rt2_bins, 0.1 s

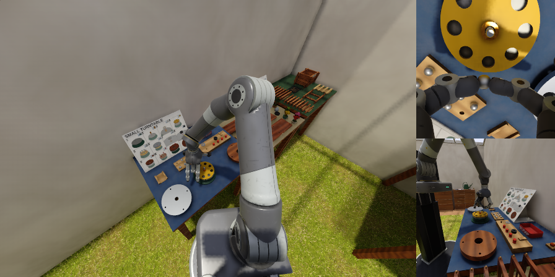R 489 193 897, 0 1 -100, -98 19 0, 11, tips 0 -20 158, 30 95 176, 0 14 160, -30 97 175. Base. Camera 16 149 1703, 66 -6 -75, -9 -100 0

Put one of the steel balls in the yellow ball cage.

0 128 126 122 128 128 128 255 128 128 128 128 128 128 128 128 128 128 128 128 128 128 128
